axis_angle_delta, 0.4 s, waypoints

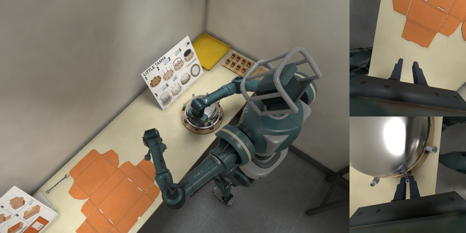R 341 144 103, 0 0 -100, -96 -27 0, 10. L 339 441 165, 0 1 -100, 95 30 0, 26. Base. Camera -118 605 1381, 40 -27 -88, -65 -76 -6

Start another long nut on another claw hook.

right position: 0.0 0.0 0.0; rotation: 0.04 0.00 1.00 0.5; gripper: 2.6
left position: 0.0 0.0 0.0
base: 0.0 0.0 0.0
